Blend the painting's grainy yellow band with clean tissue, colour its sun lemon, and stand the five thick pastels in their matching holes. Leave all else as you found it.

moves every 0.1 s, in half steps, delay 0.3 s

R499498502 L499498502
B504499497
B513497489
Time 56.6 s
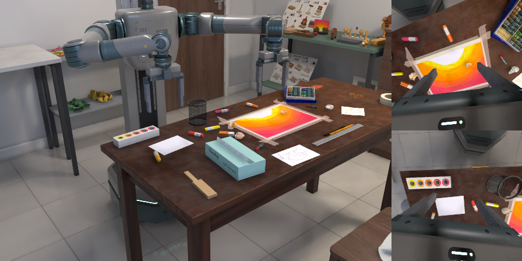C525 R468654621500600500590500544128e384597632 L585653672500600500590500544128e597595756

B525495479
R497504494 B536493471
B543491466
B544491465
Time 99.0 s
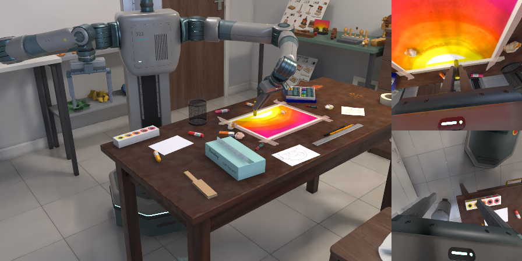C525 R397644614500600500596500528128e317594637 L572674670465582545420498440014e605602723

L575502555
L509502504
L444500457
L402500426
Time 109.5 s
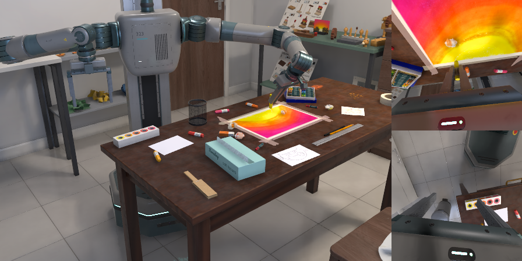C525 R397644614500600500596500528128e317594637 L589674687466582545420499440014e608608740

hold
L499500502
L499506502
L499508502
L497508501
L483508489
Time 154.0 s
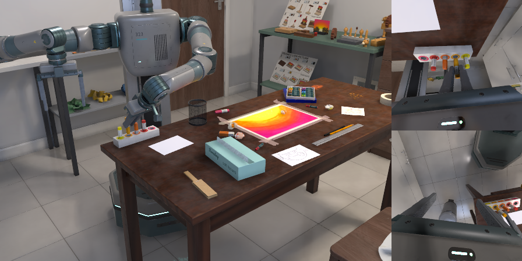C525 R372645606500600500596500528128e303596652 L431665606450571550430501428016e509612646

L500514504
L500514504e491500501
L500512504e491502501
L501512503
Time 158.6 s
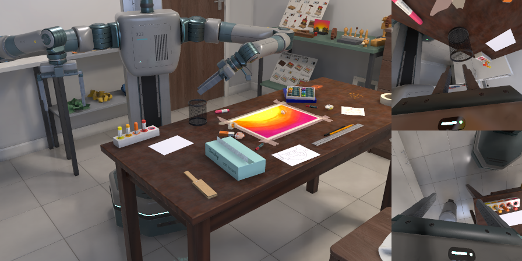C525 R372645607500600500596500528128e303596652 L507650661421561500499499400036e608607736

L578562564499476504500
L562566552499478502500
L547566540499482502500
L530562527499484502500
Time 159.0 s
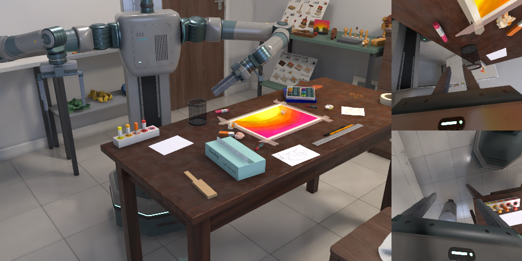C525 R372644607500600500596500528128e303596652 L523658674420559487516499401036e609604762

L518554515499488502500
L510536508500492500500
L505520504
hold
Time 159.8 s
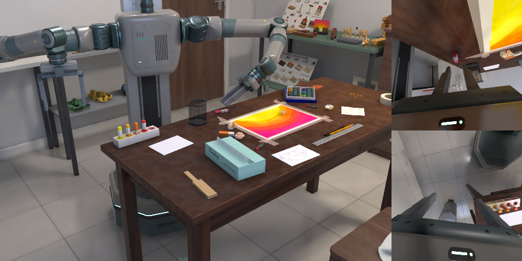C525 R372645607500600500596500528128e303596652 L531672680422558477528499404036e608603772

L497498501
L496498500
hold
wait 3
L497518501502500501500
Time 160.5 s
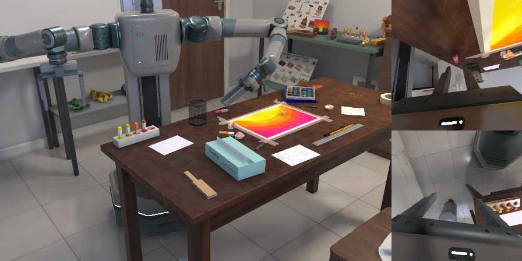C525 R372645607500600500596500528128e303596652 L530672680422558477528499404036e608603772

L497536501501500503500
L498546499
L499542502
L500530500
L499520502
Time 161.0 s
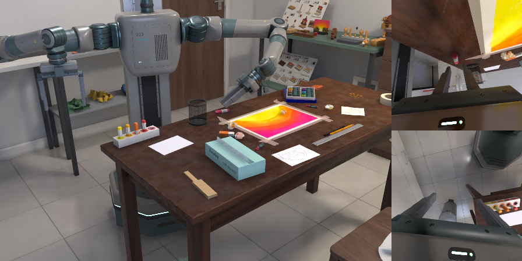C525 R372645607500600500596500528128e303596652 L530675680421557477528500404036e608605770

hold
L499504502
hold
L499500502500500500491
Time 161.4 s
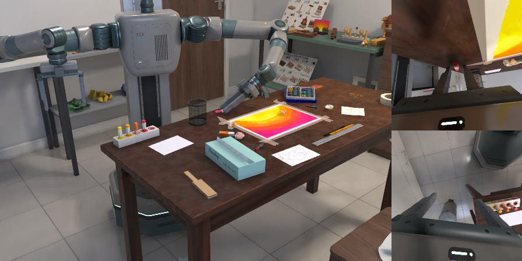C525 R372645607500600500596500528128e303596652 L530680680421557477528500404036e608606768

hold
hold
hold
L499498502500500500482
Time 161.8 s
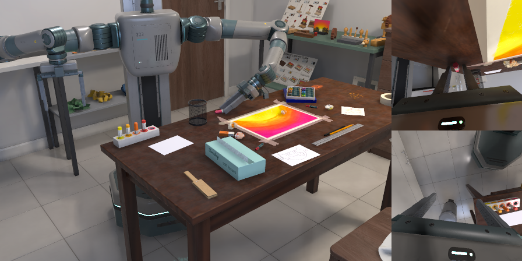C525 R372645607500600500596500528128e303596652 L530681680421557477528500404027e608606768

hold
hold
hold
L500492500501502498500
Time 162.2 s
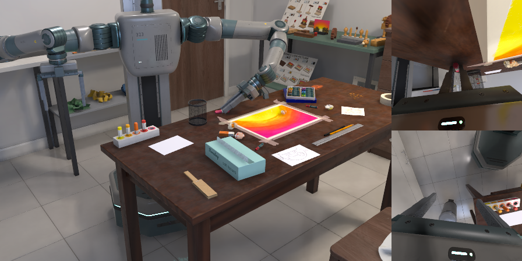C525 R372645607500600500596500528128e303596652 L530681680421557477528500404016e608606768

L496468499502510490500
L491438496503520480500
L481416493505528470500
L473406485507532466500e508490424
L466408478505534464500
L459410473503536465500
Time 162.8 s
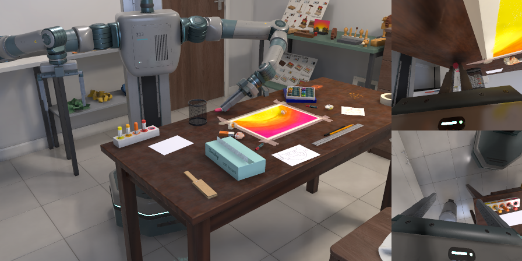C525 R372644607500600500596500528128e303596652 L529675680423562483522500402016e608605766

L452416469501536464500
L443420463499536463500
L439428459497536464500
L433434457495536464500e465456319
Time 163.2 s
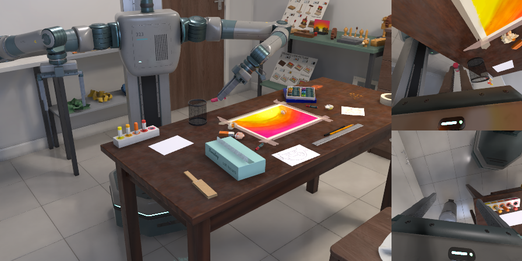C525 R372645607500600500596500528128e303596652 L524661676435576498503500400016e609604748

L430440454494534466500
L426444452492534465500
L423450449490534466500
L421456448487536467500
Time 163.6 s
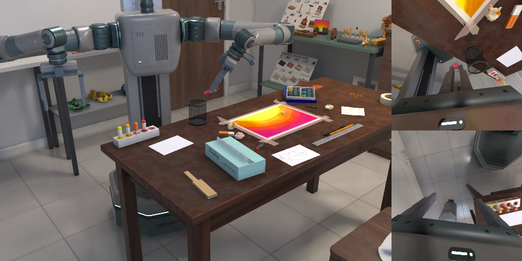C525 R372645607500600500596500528128e303596652 L514650669452587508483500401016e605598720

L419460448487536467500
L420466446484536468500
L418472445484536468500e381434369
L416476444482536469500
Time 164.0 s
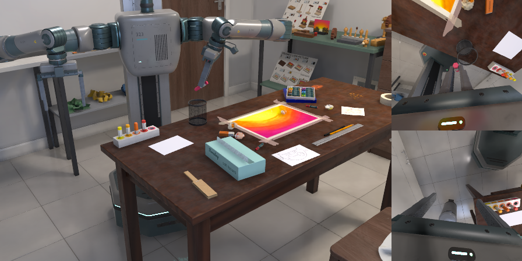C525 R372645606500600500596500528128e303596652 L502642661472595511464500407016e591589693

L416482444479534471500
L417488442477534472500
L417494442476534474500
L417500442476536474500
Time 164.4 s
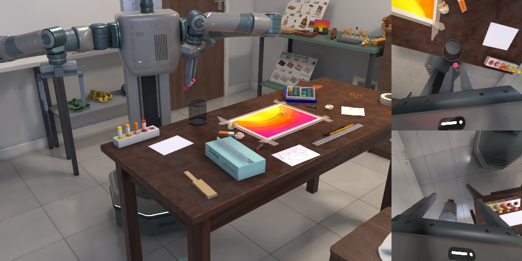C525 R372645606500600500596500528128e303596652 L489638652491599507446501416016e572579673

L418508440475536475500
L417514442473536477500
L419524443472536478500
L423534445469536480500e394496459
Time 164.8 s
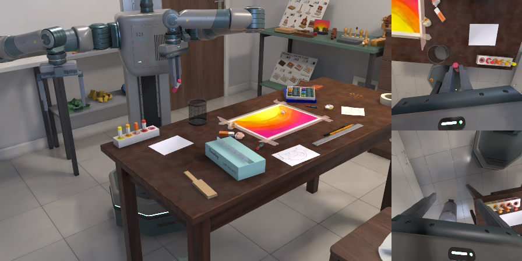C525 R372645606500600500596500528128e303596652 L475637642506600495431500427016e552573660

L428548447469536481500e398504465
L433558451469536481500
L445570459468536483500
L455578468469534486500
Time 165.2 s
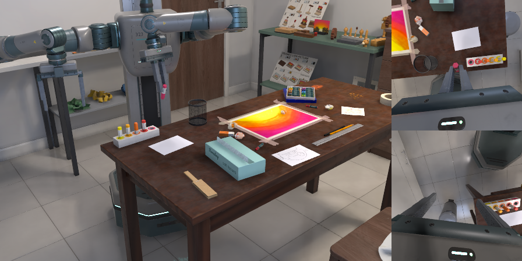C525 R372645606500600500596500528128e303596652 L463642632516596478418500442016e534571653

L468578477470530488500
L480572486475526493500
L490560494479522494500
L494548498484518496500
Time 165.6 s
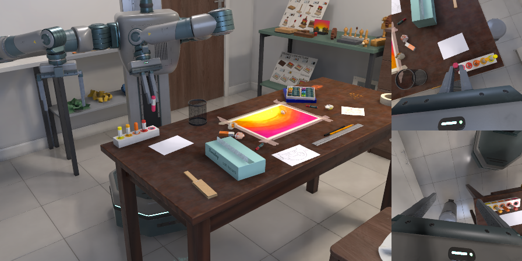C525 R372645606500600500596500528128e303596652 L454653625519589459409500459016e523576649

L497530501491512496500
L499514502
hold
hold
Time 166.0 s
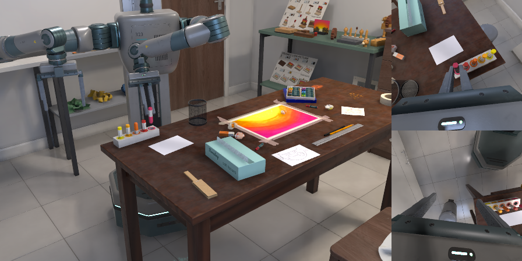C525 R372645607500600500596500528128e303596652 L451663624516583447405499470016e520581648

hold
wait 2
L503498503
L505498504
hold
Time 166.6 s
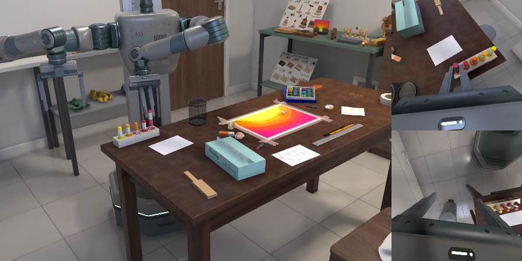C525 R372645607500600500596500528128e303596652 L451664624516582445404500472016e520581648

hold
hold
hold
L502500501
L502504501
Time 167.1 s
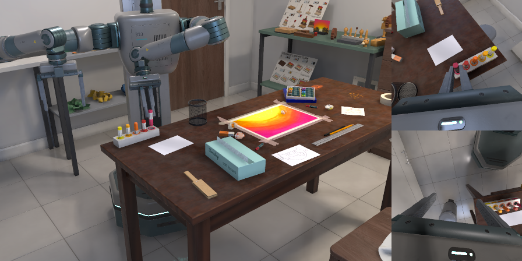C525 R372645606500600500596500528128e303596652 L452664624516582446404500472016e520581648

L502510501
L502512501
L501514503
L501514503
L501514503
L501514503
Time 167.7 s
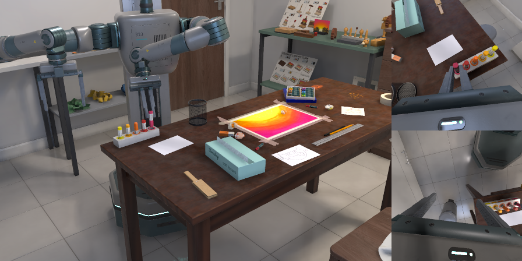C525 R372645606500600500596500528128e303596652 L452666624516582446404500472016e520583647

L501514503
L501514503
L501512503
L501512503
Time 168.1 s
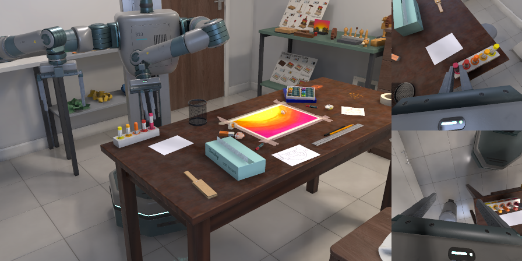C525 R372645607500600500596500528128e303596652 L452669624516582446404500472016e520585647

L501514503
L501514503
L502514501
L502514501
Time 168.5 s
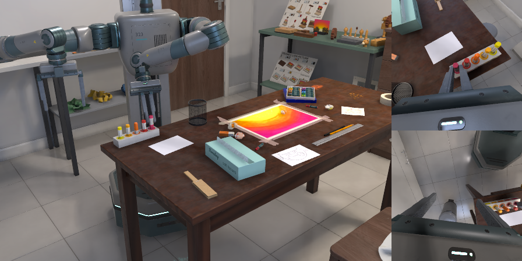C525 R372645607500600500596500528128e303596652 L452671624516582446404500472016e519586647

hold
L501498503
hold
hold
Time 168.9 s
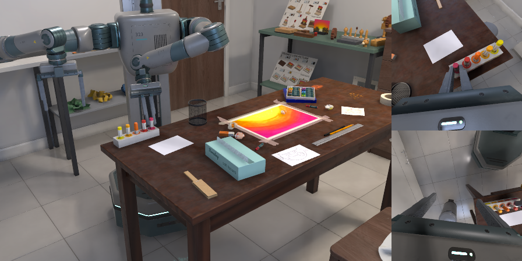C525 R372645607500600500596500528128e303596652 L452673624516582445404500472016e519588647

hold
hold
hold
hold
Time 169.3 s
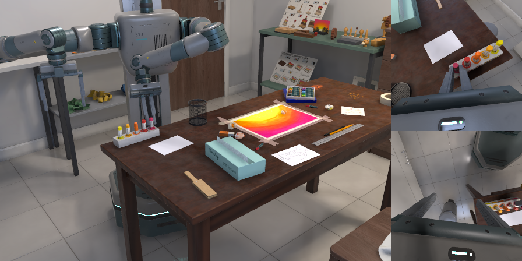C525 R372645607500600500596500528128e303596652 L452673624516582445404500472016e519588647

hold
L501498503500500500510
L499498502500500500507
hold
L498488512
L494476526
L490456541
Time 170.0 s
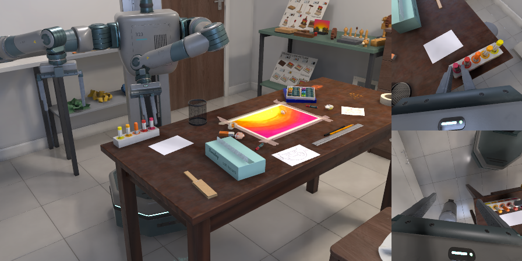C525 R372645607500600500596500528128e303596652 L452673624516582445404500472023e519588647

L486438553
L485426556
L483422560500500500523
L487426557
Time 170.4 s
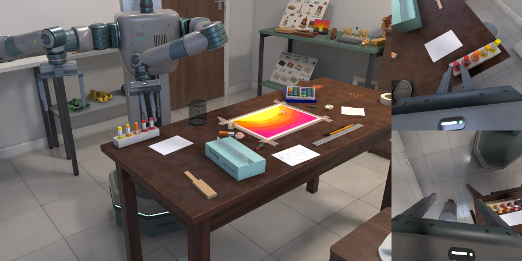C525 R372645606500600500596500528128e303596652 L451669628516582445404500472023e517584647

L488432553
L489440545e475446510
L492446538e475430516
L494460528e479436515
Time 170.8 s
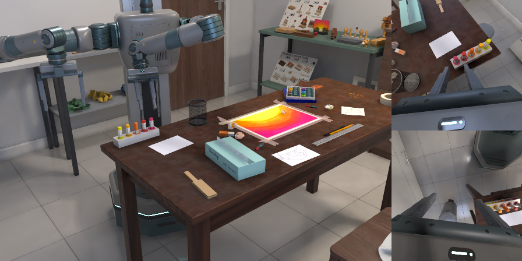C525 R372645607500600500596500528128e303596652 L448657636516582445404500472046e514576648

hold
hold
hold
hold
